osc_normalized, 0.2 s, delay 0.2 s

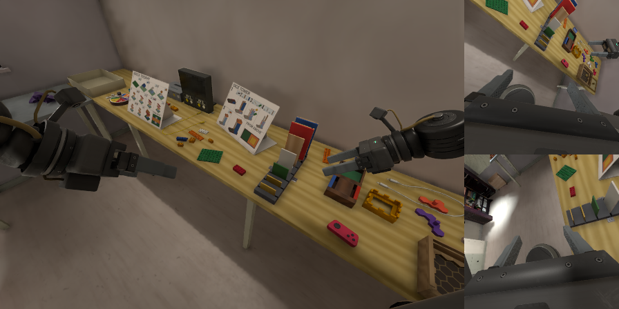R 418 -333 354, 36 67 -65, 67 -67 -32, 84. L 382 98 449, 30 -60 -74, -51 -76 41, 110. Base. Camera 132 -15 698, 73 -13 -67, -18 -98 0

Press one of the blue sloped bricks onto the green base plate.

[0.053, -0.117, -0.006, -0.062, -0.020, -0.212, -0.53, 0.000, 0.000, 0.000, 0.000, 0.000, 0.000, -1.00, 0.000, 0.000, 0.000]
